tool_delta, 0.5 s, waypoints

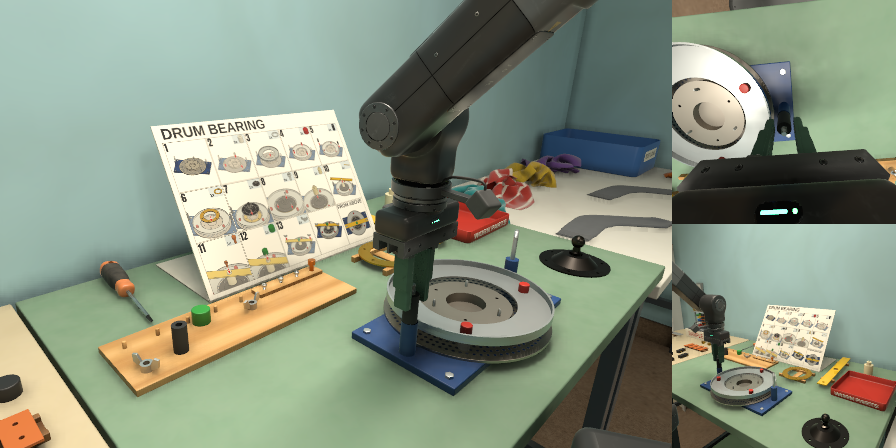R 104 291 540, 0 100 0, -71 0 -70, 26. Base. Camera 1239, 1 34 94, 100 -2 0

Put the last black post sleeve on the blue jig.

R470532450500500499504 B500500500
